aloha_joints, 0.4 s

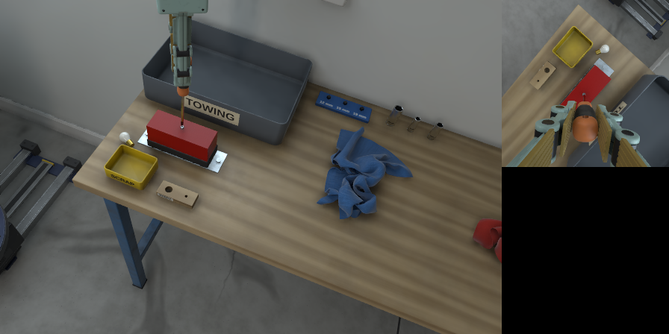R joints -26 39 89 0 52 -8, 785 374 263, 0 0 -100, -56 83 0, 31. Torso joints 166. Camera 1084 -180 825, -12 57 -81, 92 37 12
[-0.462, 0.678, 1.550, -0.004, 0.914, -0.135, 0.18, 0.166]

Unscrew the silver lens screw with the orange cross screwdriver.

[-0.460, 0.680, 1.545, 0.001, 0.915, 0.519, 0.12, 0.167]
